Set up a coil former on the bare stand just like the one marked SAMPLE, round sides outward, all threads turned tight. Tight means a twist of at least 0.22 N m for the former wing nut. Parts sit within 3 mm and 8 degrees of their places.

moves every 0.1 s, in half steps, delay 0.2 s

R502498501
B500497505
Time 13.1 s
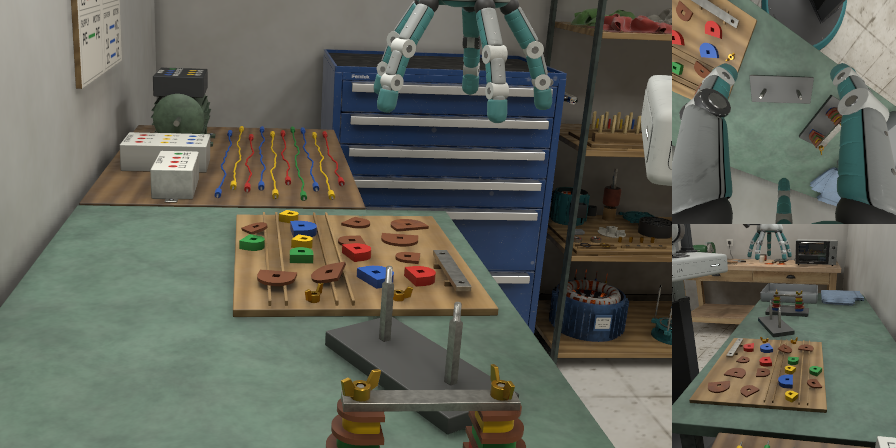C518 R532530462500600500468500405158t500410647i585472647m553573647r447573647l415472647e614416494

B500489517
B500478532
B500468547
B501460558
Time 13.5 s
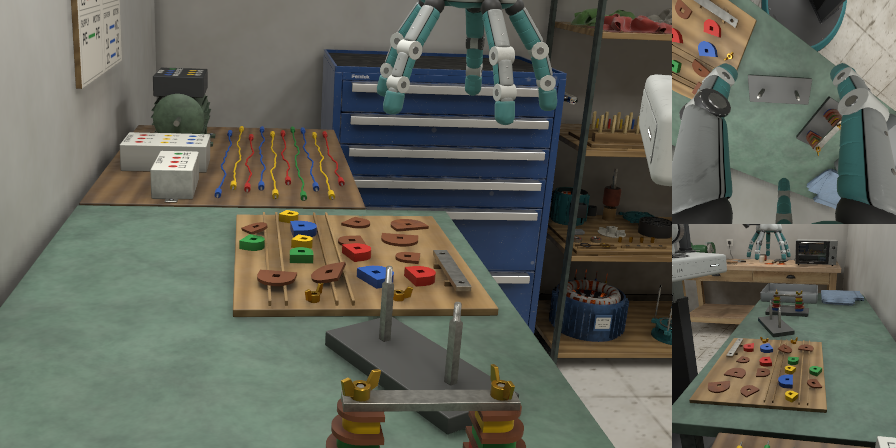C518 R534530460500600500471500404158t500410647i585472647m553573647r447573647l415472647e615416495

B502456566
B502454569
B502456567
B502460560
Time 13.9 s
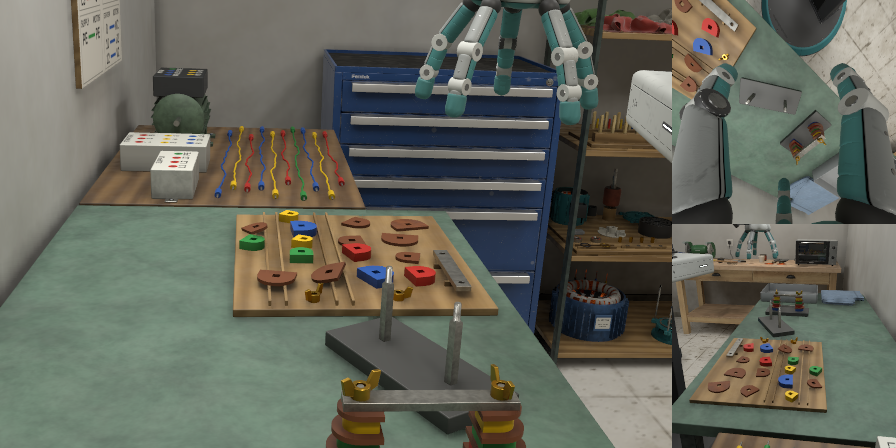C518 R546529460500600500489500401158t500410647i585472647m553573647r447573647l415472647e619416507

B501467550
B500476537
B500486521
hold
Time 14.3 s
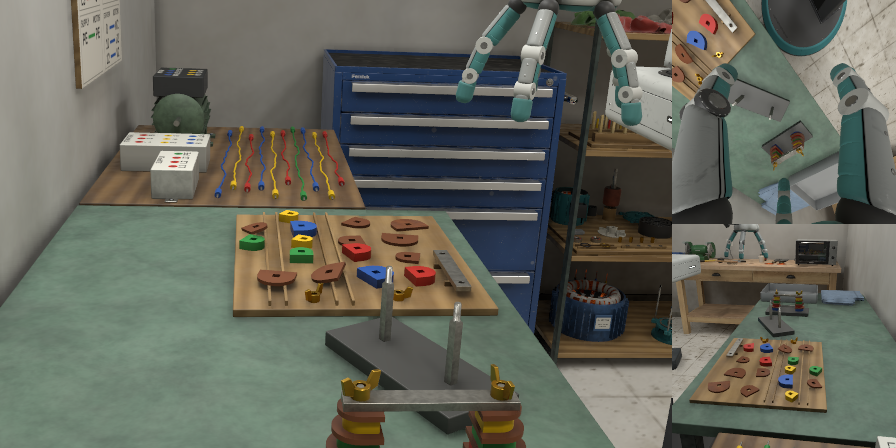C518 R557529461500600500506500400158t500410647i585472647m553573647r447573647l415472647e621416520

hold
hold
hold
hold
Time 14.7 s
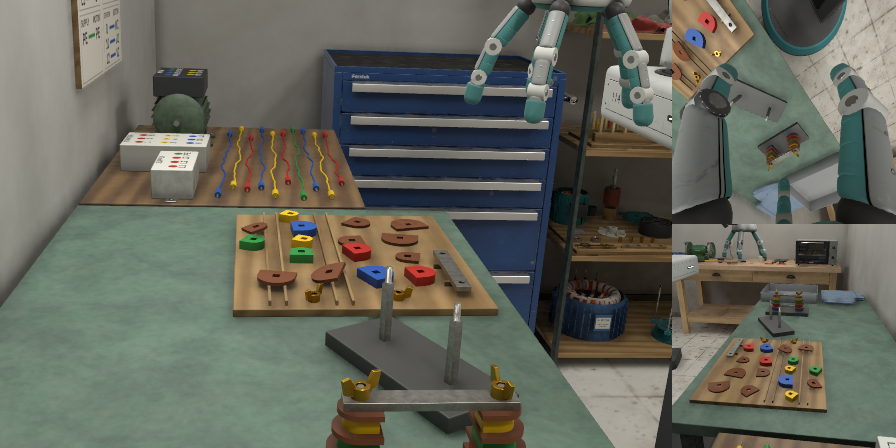C518 R559530460500600500508500400158t500410647i585472647m553573647r447573647l415472647e621416523

R492500518t500501500i499501500m499499500r501499500l501500500
R479502532t500505500i495502500m497496500r503496500l505502500
R463512554500498500500t500508500i492502500m495494500r505494500l508503500
R451524573500496500500t500510500i491503500m494492500r506492500l509503500
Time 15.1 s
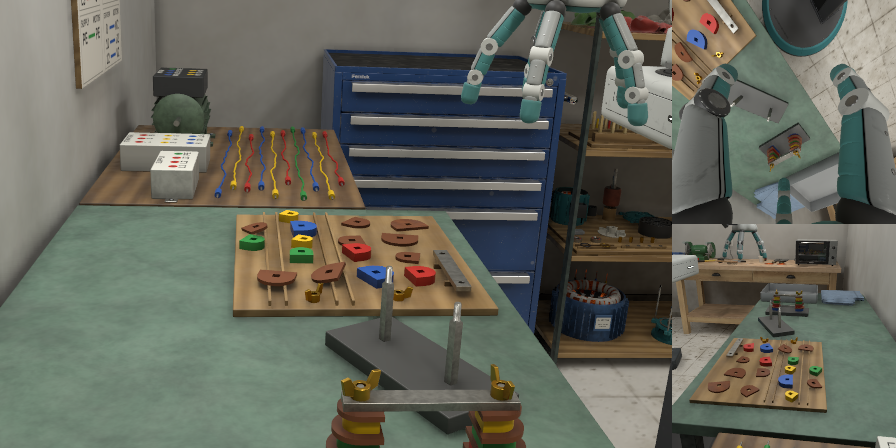C518 R557530463500600500508500400158t500411647i585473647m552572647r448572647l415472647e621416523

R446538584500496500500t500510500i491503500m494492500r506492500l509503500
R447548588500496502500t500507500i490503500m494492500r506492500l509503500
R449556588500494502500t500506500i490503500m494492500r506492500l510503500
R450562587500494502500t500505500i490503500m494491500r506491500l510503500
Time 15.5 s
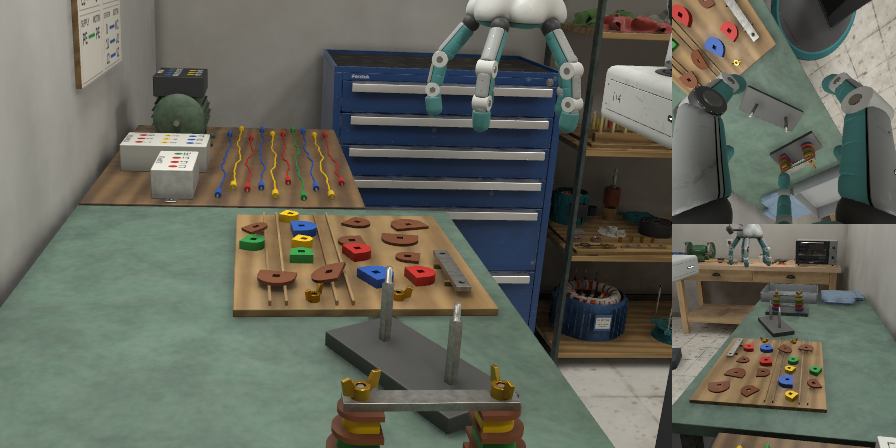C518 R547536478501600500511499401137t500424647i573476647m545562647r455562647l427476647e618416524

R452566587502494501500t500506500i490503500m494491500r506491500l510503500
R454568587502494501500t500507500i490503500m494491500r506491500l510503500
R458570584500494502500t500508500i490504500m494491500r506491500l510503500
R460572583500494502500t500508500i489504500m493491500r507491500l511504500
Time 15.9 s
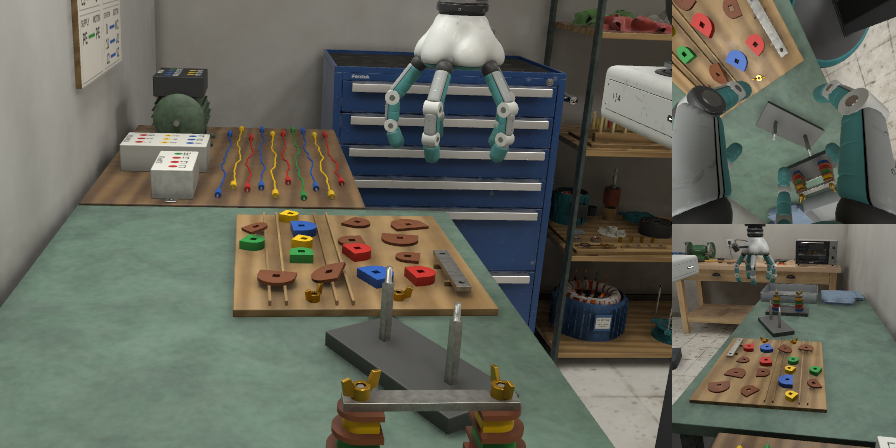C518 R535550497501600500515500401115t500431647i561480647m537552647r463552647l439480647e608418523

R462574583502494501500t500508500i489504500m493491500r507491500l511504500
R463576580502494501500t500508500i489503500m493491500r507491500l511504500
R467580578500494502500t500508500i489503500m493490500r507490500l511503500
R470580573500494502500t500509500i495502500m497495500r503495500l507502500
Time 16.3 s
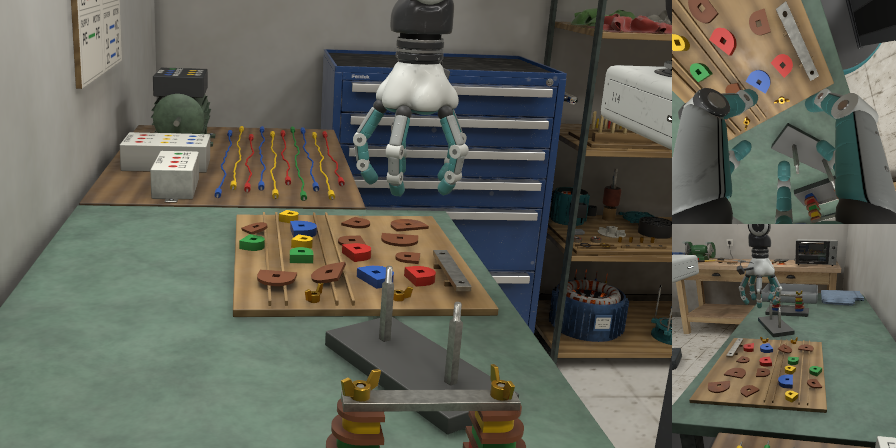C518 R526567515501600500520500402091t500441647i548485647m530541647r470541647l452484647e591424524

R478574556t500510500i494502500m497495500r503495500l506502500
R486566538t500511500m498497500r502497500l504501500
R494546520500498502500t500505499i498501499m499498499r502498499l502501499
R499526506t500508498i487504496m492489496r508489496l513504496
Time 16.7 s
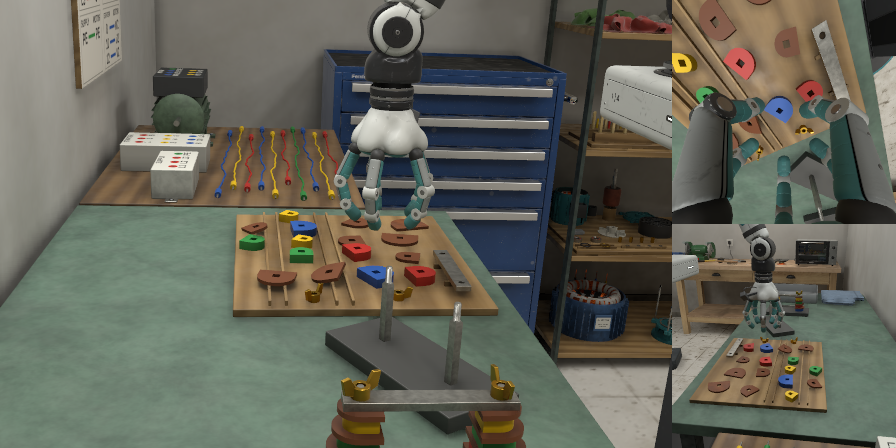C518 R520584528501600499523499403071t500453647i540487647m525533647r475533647l461487647e575433529

Rt500502500i499500500m499499500r501499500l501500500
R502502500t500501500i499500500m499500500r500499500l501500500
Rt500501501i505498502m503504502r497504502l495499502
Ri503499501l497499501
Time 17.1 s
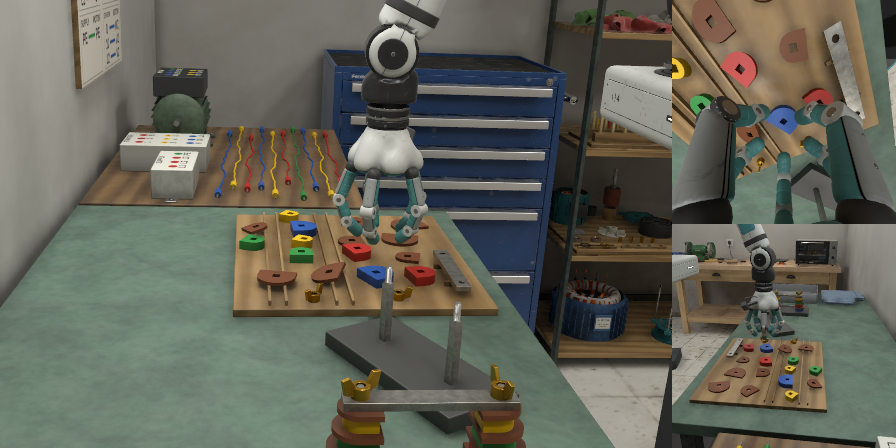C518 R520589530500600500523499403057t500460646i533489646m521528646r480528646l467489646e570438531

Rt500502500
hold
Rr500501500
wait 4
R503496503
hold
R502498501
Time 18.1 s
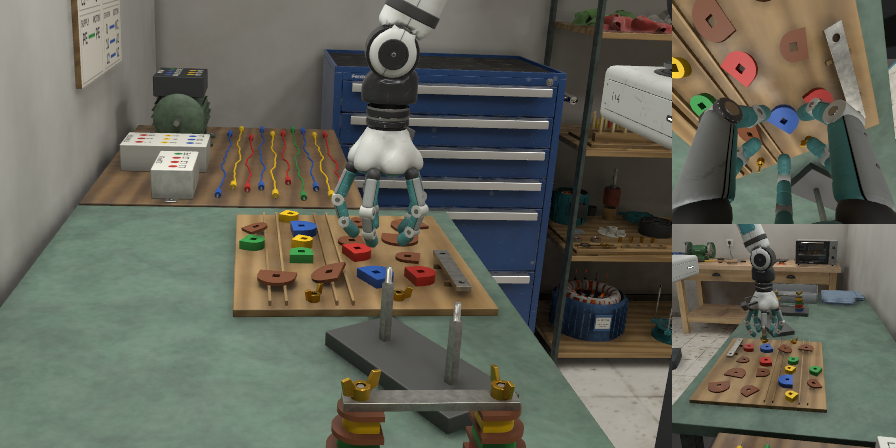C518 R520589530500600500524500403061t500461646i537488647m523531647r477531647l463488647e570438530

hold
hold
R500514498t500501500i498501500m498498500r501498500l502501500
R499528496m499499499r501498499
R499532494t500504499i494502498m496494498r504494498l506502498
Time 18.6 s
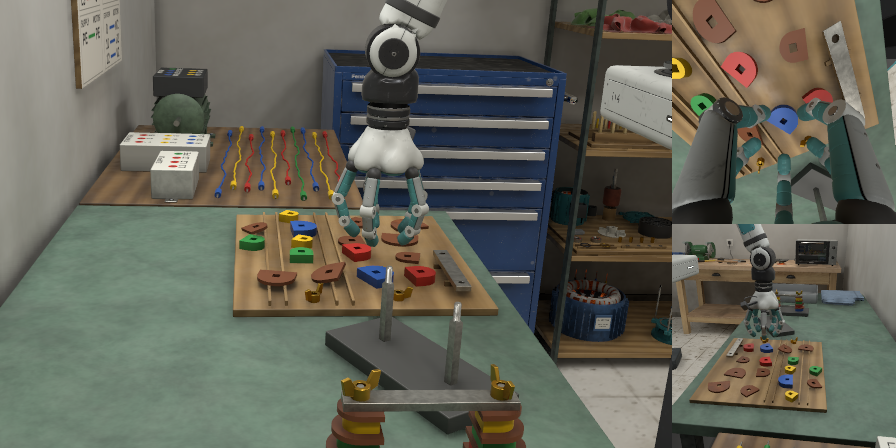C518 R520589530500600500524500403061t500461646i537488647m523531647r477531647l463488647e570438531

R499532494t500501500i498501500m499498500r501499500l502501500
R501534496i498500500r500499500l501500500
R502534500t500504499i494502498m497496498r503496498l506502498
R502528501t500501500i500500501m500501500r500500501l500500501
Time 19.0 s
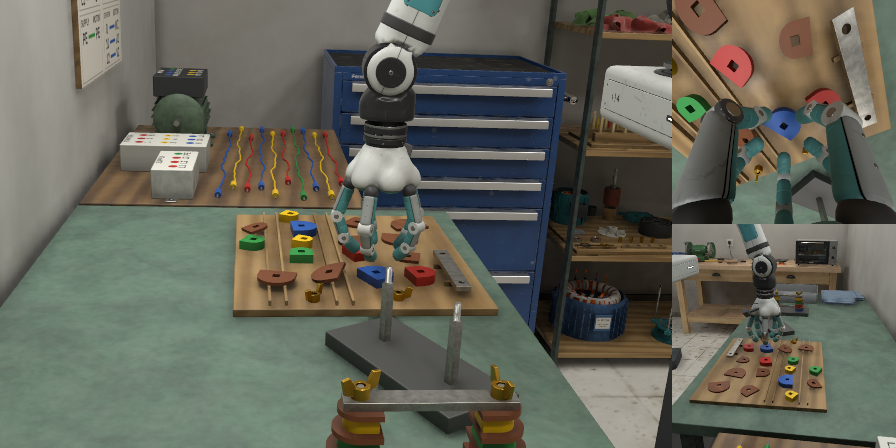C518 R519596528500600500524500403053t500464646i533489646m520527646r480528646l467489646e565442530

R502522501t500501500i498501500m499498500r501499500l502501500
R502514501i503499501m502503501r499502501l497499501
R500508502
hold
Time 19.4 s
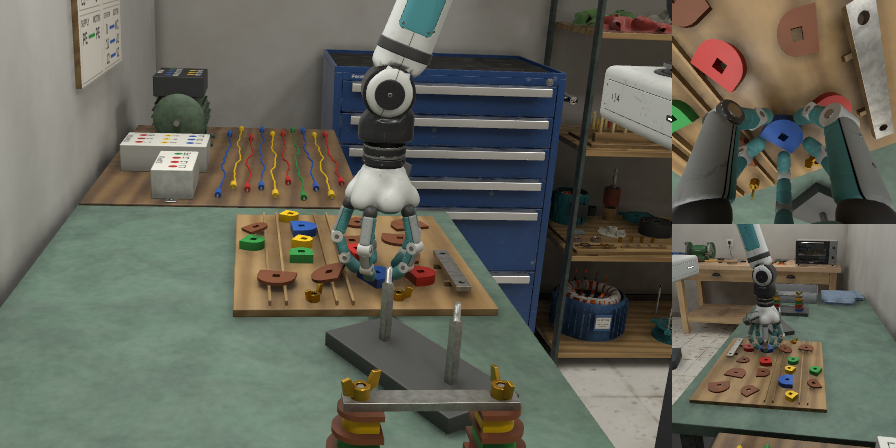C518 R519603528500600500523500403051t500465646i531490646m519527646r480527646l469490646e561447529

R502500501
Ri498501500m499499500r500499500l502500500
Rt500504500i495502500m497497500r502497500l505501500
hold
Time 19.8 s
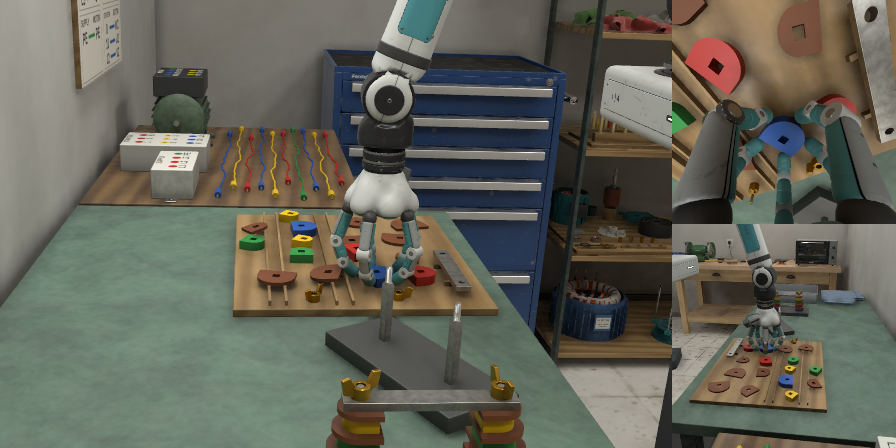C518 R519604528500600500523500403053t500465646i533489647m521528646r480528646l467489647e560448530

Ri495501500m497496500r503497500l505502500
Rt500499500i499500500m500499500r501500500l501501500
Rt500503499i494502498m497495498r503495498l506502498
Rt500508497i488504495m493490495r507491495l511503495
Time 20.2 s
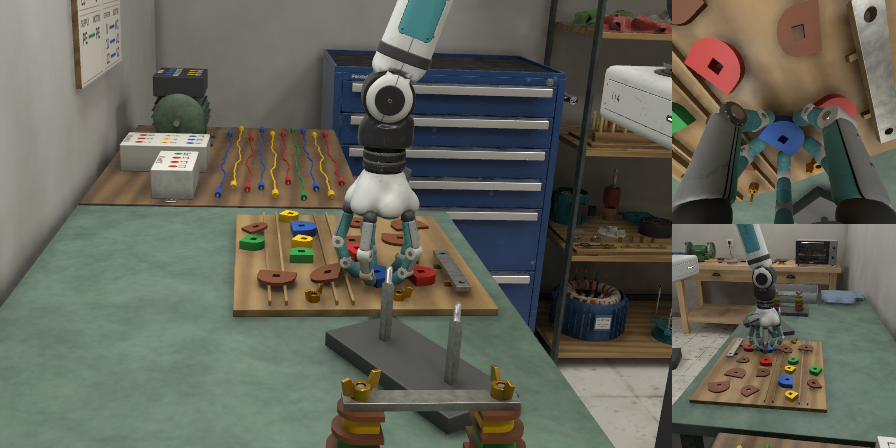C518 R519604528500600500524500403048t500468646i529491647m519526647r481525647l471490647e560448529

Rt500511496i484505493m491487494r509488494l515505493
Ri485505493m491488494
Rr509491495l513502494
hold
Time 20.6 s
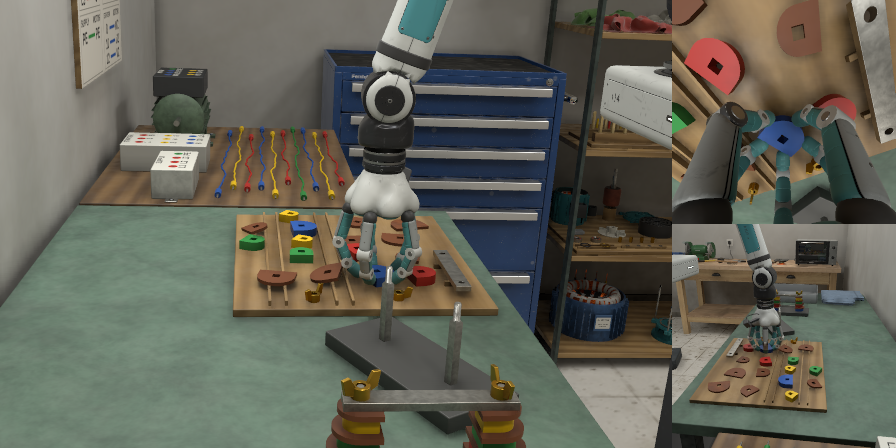C518 R519604528500600500524500403044t500469646i528491646m518525646r482523645l473493646e560448529

R502492501r510492495
R502486501l513501495
R500480502
R500478502
R500472500
R502468500
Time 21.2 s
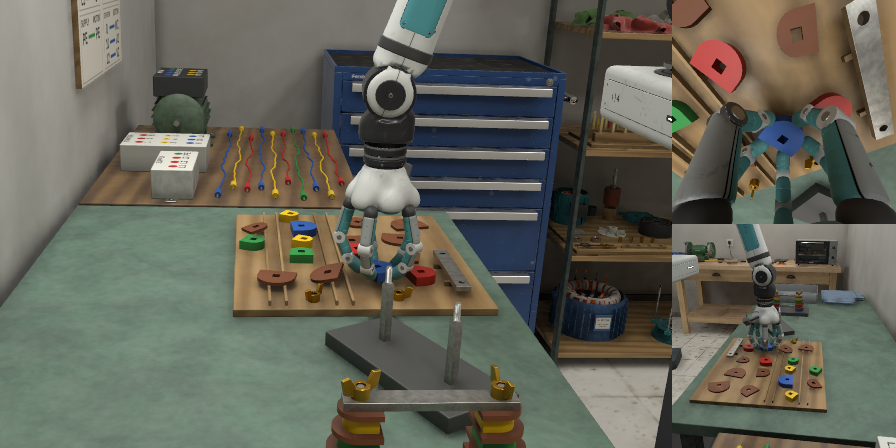C518 R519602528500600500524500403044t500469646i528491646m518525646r482523645l473492646e562446530

R502468501
R502472501r511493495l513500495
R502484501
hold
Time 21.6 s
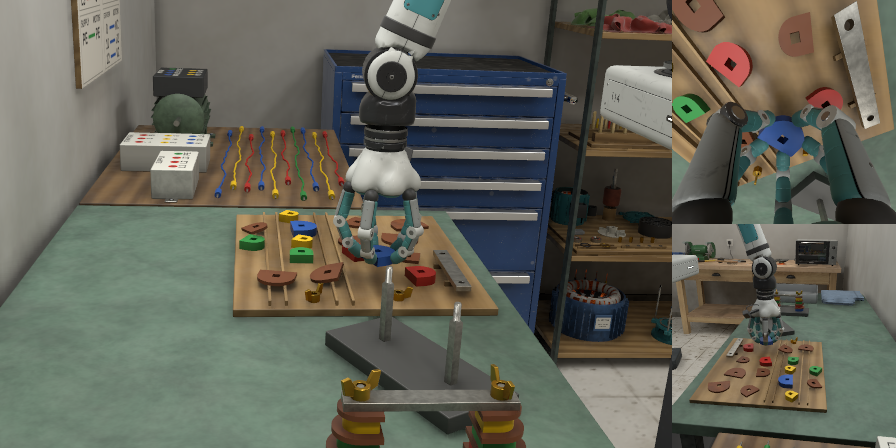C518 R519596528500600500524500403044t500469646i528491646m518525646r482523645l473492646e566442530

R500498502
hold
hold
hold
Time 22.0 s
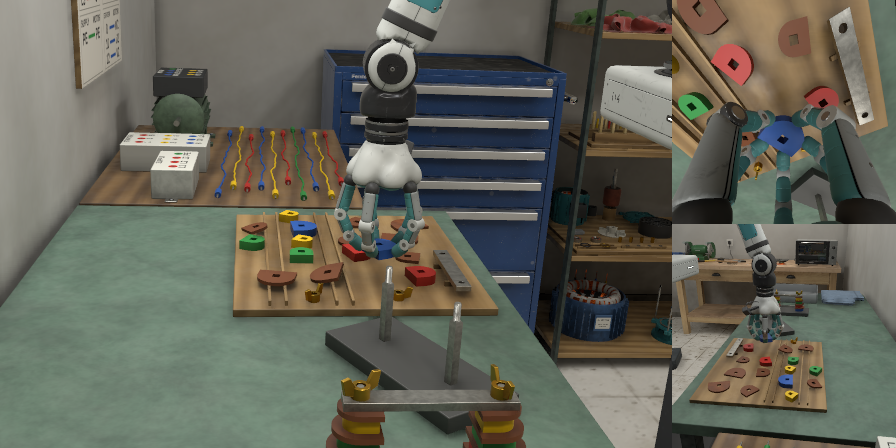C518 R519594528500600500524500403044t500469646i528491646m518524646r482523645l473492646e567441530

R502482500500504500500i485505493r511494495l513499495
R503462495500510500500
R506438482500518500500
R509422467500530500500
